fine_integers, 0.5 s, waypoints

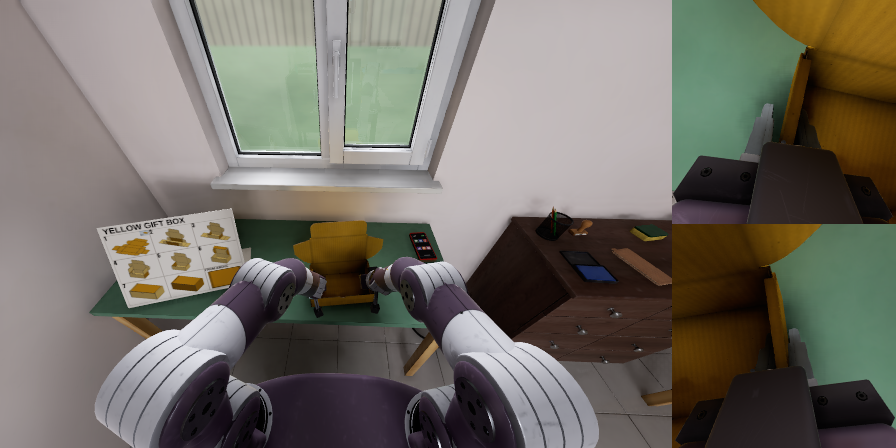R 500 -110 765, 54 5 -84, 14 -99 3, 14. L 476 113 763, 52 16 -84, 18 -98 -8, 26. Base. Camera 19 2 1519, 72 2 -69, 3 -100 0
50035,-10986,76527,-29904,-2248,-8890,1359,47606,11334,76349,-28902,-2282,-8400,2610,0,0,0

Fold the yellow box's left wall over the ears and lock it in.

50014,-10909,76375,-29907,-2571,-9163,5593,48091,11433,75246,-28612,-2442,-8623,2610,16,8,-3
